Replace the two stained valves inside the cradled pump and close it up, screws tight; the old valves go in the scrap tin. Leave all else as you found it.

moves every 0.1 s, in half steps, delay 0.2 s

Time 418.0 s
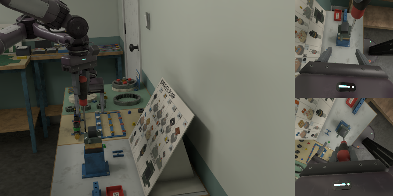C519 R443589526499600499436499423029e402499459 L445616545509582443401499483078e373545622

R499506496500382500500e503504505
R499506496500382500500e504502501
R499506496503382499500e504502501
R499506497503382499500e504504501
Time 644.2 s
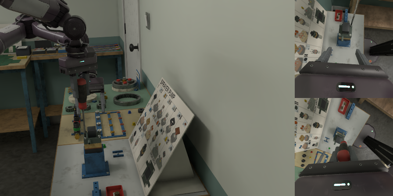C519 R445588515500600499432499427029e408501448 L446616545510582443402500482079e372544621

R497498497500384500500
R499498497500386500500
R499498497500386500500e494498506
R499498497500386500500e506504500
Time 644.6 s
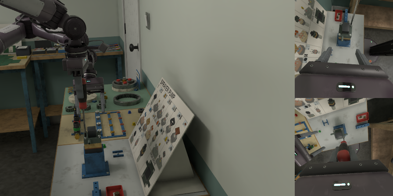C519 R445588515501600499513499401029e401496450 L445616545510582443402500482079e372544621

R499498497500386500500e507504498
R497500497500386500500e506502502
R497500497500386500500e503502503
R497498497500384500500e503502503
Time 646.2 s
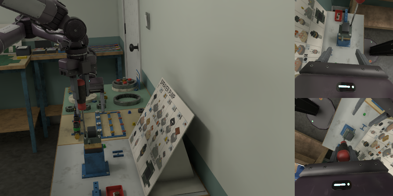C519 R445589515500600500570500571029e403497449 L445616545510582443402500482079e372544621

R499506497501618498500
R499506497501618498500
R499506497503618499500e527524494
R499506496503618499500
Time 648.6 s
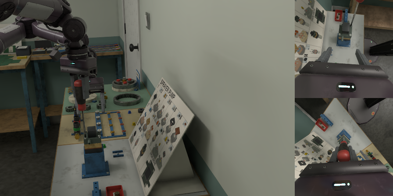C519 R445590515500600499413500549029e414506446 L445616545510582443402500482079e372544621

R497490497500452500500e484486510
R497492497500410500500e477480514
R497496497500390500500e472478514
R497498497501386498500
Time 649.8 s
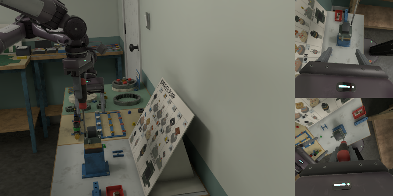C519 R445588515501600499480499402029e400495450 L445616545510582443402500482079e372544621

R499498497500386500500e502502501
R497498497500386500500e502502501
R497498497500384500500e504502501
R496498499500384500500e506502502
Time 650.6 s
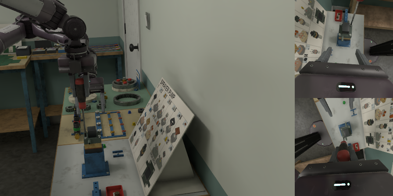C519 R445588515501600500600499507029e400495449 L445616545510582443402500482079e372544621

R497498497500386500500e502502507
R497500497500394500500e506506506
R498506499500432500500
R499514497500484500500
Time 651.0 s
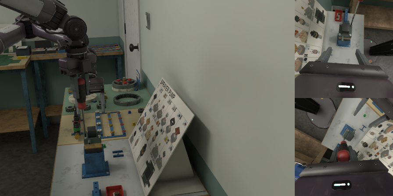C519 R445588514500600501567499574029e399495449 L445616545510582443402500482079e372544621

R497510497500544500500
R497506497500592500500
R499506497502612501500
R499506497502618501500
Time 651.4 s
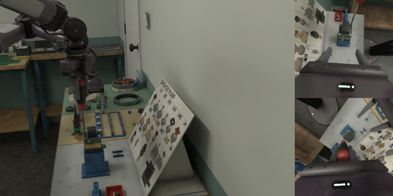C519 R445590515501600500562499578029e401496449 L445616545510582443402500482079e372544621

R499506497502618501500
R499506497502618501500
R499506497502616501500
R499506497500616500500
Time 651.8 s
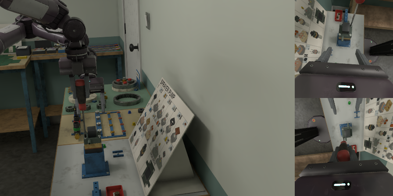C519 R445590515501600500600499503029e407500447 L445616545510582443402500482079e372544621

R499506497501618498500e523522499
R499506497501618498500
R499506496503618499500e513514500
R499506496503618499500e503504503
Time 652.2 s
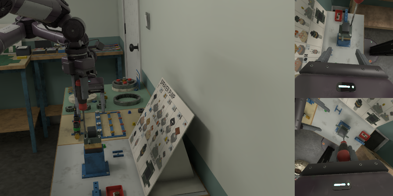C519 R445590515501600499567499425029e413505446 L445616545510582443402500482079e372544621

R499506497501618498500e503504505
R499506497500618500500e504504508
R499506497500618500500e504504506
R499506497500616500500e507506504
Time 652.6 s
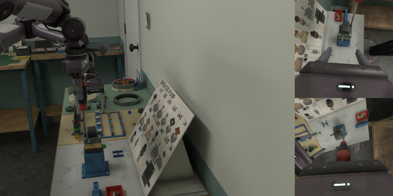C519 R445590515501600499485499401029e414506446 L445616545510582443402500482079e372544621

R497506497500616500500e503504503
R497506497500616500500e501502504
R497506497500618500500e503506503
R497506497500618500500e506506502
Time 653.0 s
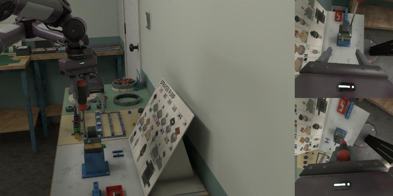C519 R445590515500600499415500447029e414506446 L445616545510582443402500482079e372544621

R497506497500618500500e503504503
R499506497500608500500e506506502
R499498497500568500500
R497492495500518500500
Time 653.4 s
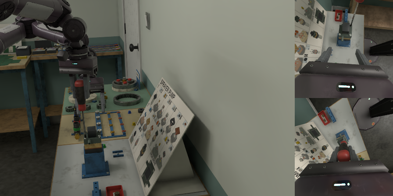C519 R445590515500600499402500521029e414506446 L445616545510582443402500482079e372544621

R497490495500458500500
R497492497500410500500
R496496499500388500500
R497498497500386500500
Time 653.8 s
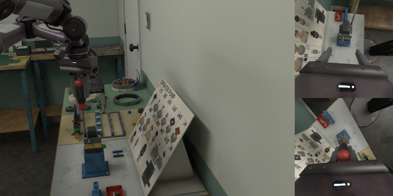C519 R445589514499600499403500526029e414506446 L446616545510582443402500482079e372544621

R499500497500386500500
R499498497500386500500e470478514
R499498497500386500500
R497498497500386500500
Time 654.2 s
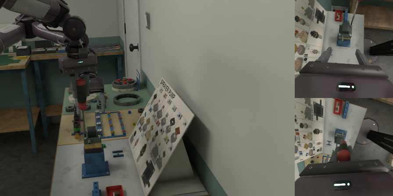C519 R445589515500600499412499453029e409502447 L445616545510582443402500482079e372544621

R497498497500384500500
R499498497500386500500
R499498497502386501500
R499498497502386501500e495496503
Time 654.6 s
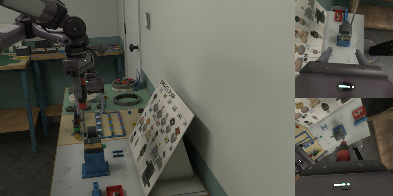C519 R445589514501600499491499400029e402497449 L445616545510582443402500482079e372544621

R499498497500386500500e506504500
R499500497500386500500e505504504
R497498497500384500500e501502503
R497498497500384500500e501500503
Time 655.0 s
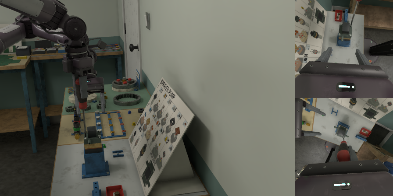C519 R445589515501600500570499428029e400495450 L446616545510582443402500482079e372544621

R497498497500386500500e503502503
R497498497500386500500e503502505
R497500497500384500500e503504503
R499498497500384500500e505504504
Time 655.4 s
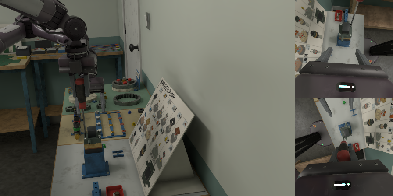C519 R445588515501600501600499508029e400495449 L445616545510582443402500482079e372544621

R498498499500386500500e504504506
R496498499500394500500
R497500497500434500500
R497498497500476500500
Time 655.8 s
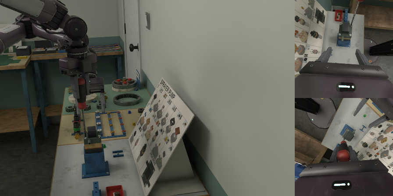C519 R445589515500600501559499581029e400495449 L446616545510582443402500482079e372544621

hold
hold
R499506497
R499514497500508500500
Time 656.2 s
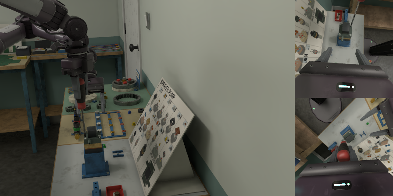C519 R445589515500600501541500591029e398494450 L445616545510582443402500482079e372544621

R499510497500550500500
R497506497500594500500
R499506497502614501500
R499506497502620501500
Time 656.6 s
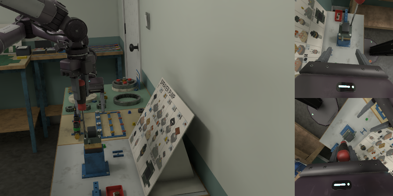C519 R445590515500600500555500583029e400495450 L445616545510582443402500482079e372544621

R499506497502620501500
R499506497501620498500
R499506497501620498500
R499506497503620499500
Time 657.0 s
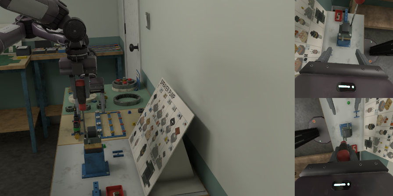C519 R445590515501600500600499500029e407500447 L446616545510582443402500482079e373544621

R499506496503620499500
R499506496502620501500e526526498
R499506497502620501500e514516502
R499506497500620500500e504504508
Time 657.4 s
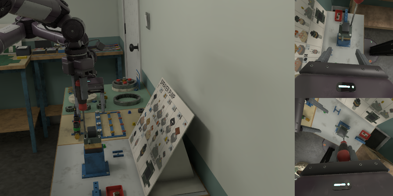C519 R445590515501600500562499422029e413505445 L445616545510582443402500482079e372544621

R497506497501618498500e502502507
R497506497501618498500e504506506
R499506497500620500500e504504508
R499506497500620500500e502502507
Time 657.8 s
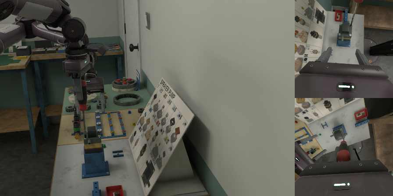C519 R445590515501600499478500402029e414506445 L445616545510582443402500482079e372544621

R499506497500620500500e505506504
R499506497500620500500e506506502
R499506496500620500500e506508502
R497506495500622500500e508510501
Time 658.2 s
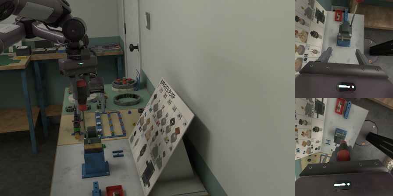C519 R445590515500600499410499456029e414506446 L445616545510582443402500482079e372544621

R497506495500624500500e506506500
R497506497500616500500e504504501
R499506497500590500500e501502504
R499506497500562500500
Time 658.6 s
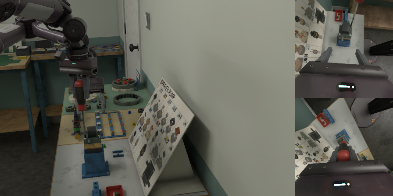C519 R445590515499600499405500531029e415507445 L445616545510582443402500482079e372544621

R499506497500548500500
R499498497500500500500
hold
hold
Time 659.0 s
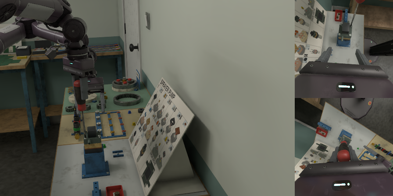C519 R445590515500600499431500572029e415507446 L445616545510582443402500482079e372544621

hold
hold
R497500497500504500500
R499504497500530500500
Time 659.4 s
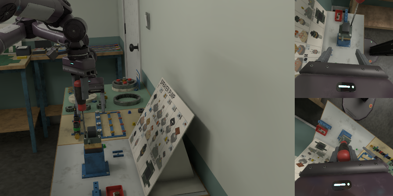C519 R445590515499600499426500567029e415507445 L446616545510582443402500482079e372544621

R499506497502552501500
R499508496502538501500
hold
R499508497500498500500e499500504
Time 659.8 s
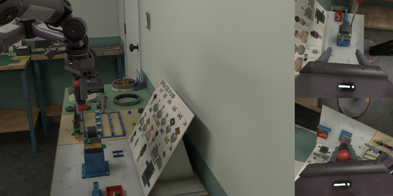C519 R445590515499600500440500580029e416508445 L445616545510582443402500482079e372544621

R499506497500488500500
R497494497500488500500
R497482497500486500500e484484505
R497474497500450500500e471472512
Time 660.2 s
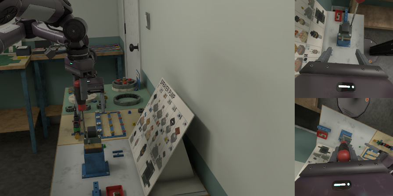C519 R445590515499600500439499580029e416508445 L445616545510582443402500482079e372544621

R497474497501408498500e466468514
R497476497501388498500e466470514
R497478497500384500500e463470516
R499480497500384500500e463472517
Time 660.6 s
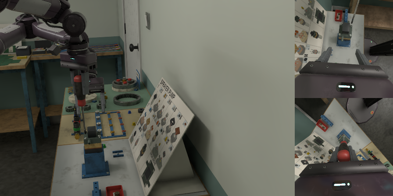C519 R445585515500600500409500542029e410503446 L445616545510582443402500482079e372544621

R498482499500384500500e463476517
R497488503500384500500e466480521
R496494507501382498500
R496496513501384498500
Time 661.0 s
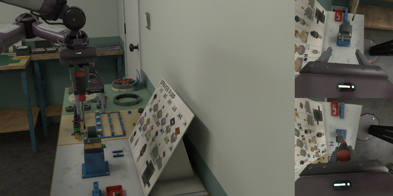C519 R445582515500600499406499467029e402496448 L446616545510582443402500482079e372544621

R494498517500384500500e490500524
R493498521500384500500e501506521
R495500523500384500500e501506521
R495500523501384498500e501504521
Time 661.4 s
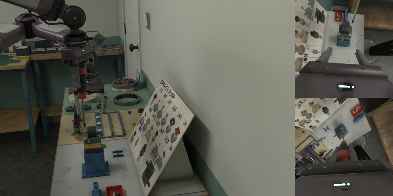C519 R444581519501600499477499403029e396494453 L445616545510582443402500482079e372544621

R493498521501384498500e500506519
R494496517500384500500e503506516
R496498513500384500500e503506516
R496502507500384500500e503504511
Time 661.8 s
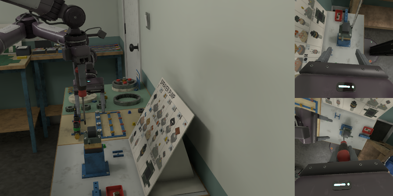C519 R444581524502600500551499414029e396494456 L446616545510582443402500482079e372544621

R497506501500384500500e502504507
R498508499500384500500e506506506
R497510497500384500500e509506505
R497512497500384500500e509508505
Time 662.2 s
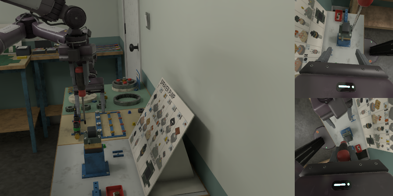C519 R443582526501600501599499485029e396495458 L446616545510582443402500482079e372544621

R497512497500382500500e508508507
R497512497500382500500e508506509
R497512497500392500500e498502512
R497510497500434500500
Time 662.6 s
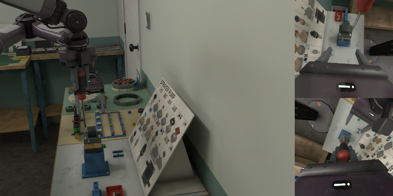C519 R443585526500600501566499575029e397496458 L446616545510582443402500482079e372544621

R499506497500476500500
R499504497
hold
hold
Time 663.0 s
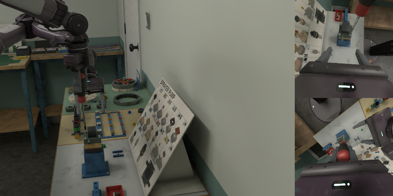C519 R443587526500600501531499595029e396496459 L445616545510582443402500482079e372544621

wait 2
R496508499
R496514499500508500500
R497510497500550500500
R497506497501594498500
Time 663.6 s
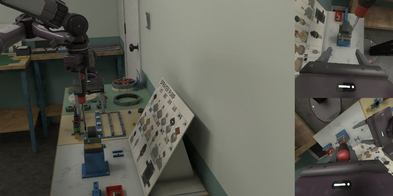C519 R443588526499600501531499595029e397496459 L445616545510582443402500482079e372544621

R499506497500614500500
R499506497500618500500
R499506496500620500500
R499506496502620501500
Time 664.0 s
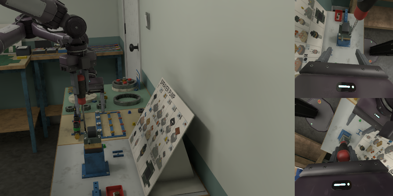C519 R443589526501600501571499571029e401498458 L445616545510582443402500482079e372544621

R497506495502620501500
R497506497500620500500
R497506497500618500500
R497506497500618500500e525524502
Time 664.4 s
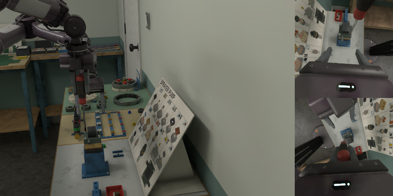C519 R443589526501600501598499478029e408503456 L445616545510582443402500482079e373544621

R497506495500620500500e515516505
R497506495500620500500e506508506
R497506495500620500500e502504507
R497506497500620500500e499502508
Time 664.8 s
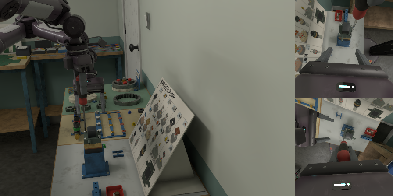C519 R443589526501600500544499410029e413507456 L446616545510582443402500482079e372544621

R497506497500618500500e502506507
R497506497500618500500e504506508
R497506497500620500500e502504507
R497506497500620500500e503504505
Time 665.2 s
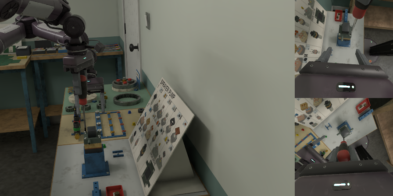C519 R443589526501600499457500409029e413507456 L445616545510582443402500482079e372544621

R497506497500618500500e503506505
R497506497500620500500e508510502
R497506497500620500500e506508502
R499504497502610501500
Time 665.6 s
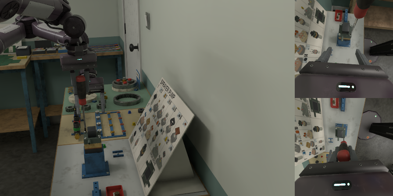C519 R443589526500600499406500466029e413507456 L445616545510582443402500482079e372544621

R499498497500570500500
R499490497500518500500
R497490497500456500500
R495492496500410500500
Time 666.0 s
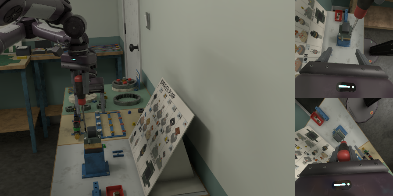C519 R443589526499600499412500548029e414509456 L446616545510582443402500482079e372544621

R495496496500390500500
R499498497500386500500e472476508
R499500497500384500500
R499498497500386500500
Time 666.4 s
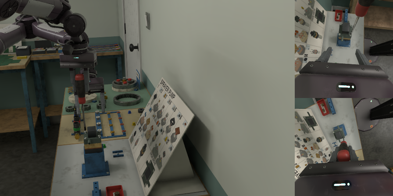C519 R443588526500600499400500495029e411506457 L445616545510582443402500482079e372544621

R499498496500386500500e470480509
R499498496500386500500
R497498497500386500500
R496498499502386501500
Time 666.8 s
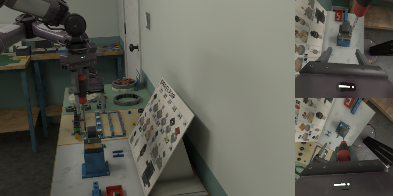C519 R443588526500600499440499420029e404500458 L446616545510582443402500482079e372544621

R497498497502386501500
R499498497500386500500e492496506
R499498497500384500500e503502503
R499500497500384500500e506504502
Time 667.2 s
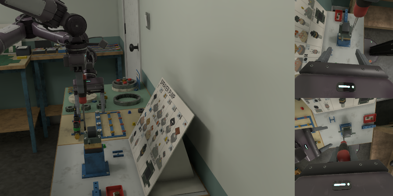C519 R443588526501600499511499401029e398497459 L445616545510582443402500482079e372544621

R497500497500386500500e503502503
R496498499500386500500e503504503
R497496497500386500500e503504503
R499498497500386500500e503504503
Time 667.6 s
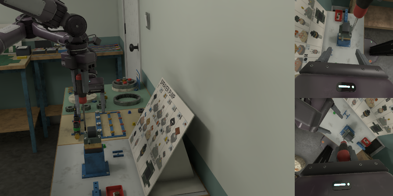C519 R443588526501600500589499454029e398496459 L446616545510582443402500482079e372544621

R499498497500386500500e503502505
R497498497500384500500e503502505
R497498497500384500500e503502505
R497500497500392500500e504504506
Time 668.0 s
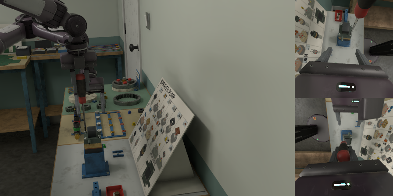C519 R443588526501600501592499538029e398496458 L446616545510582443402500482079e372544621

R499506497500434500500
R499512497500486500500
R499510497500544500500
R499506497500592500500
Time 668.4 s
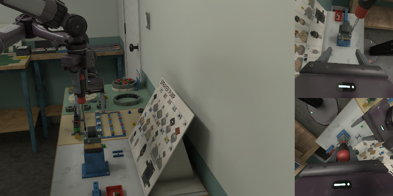C519 R443588526500600501544499590029e399496458 L445616545510582443402500482079e372544621

R499506497500612500500
R499506497500616500500
R499506497500618500500
R497506495501618498500
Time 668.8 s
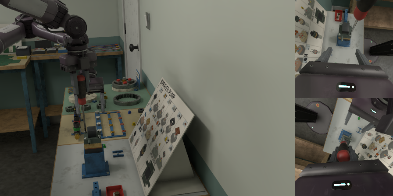C519 R443589526500600501584499554029e403499457 L445616545510582443402500482079e373544621

R497506495501616498500
R497506495500618500500
R499506496500618500500e524526504
R499506497500618500500e513516504
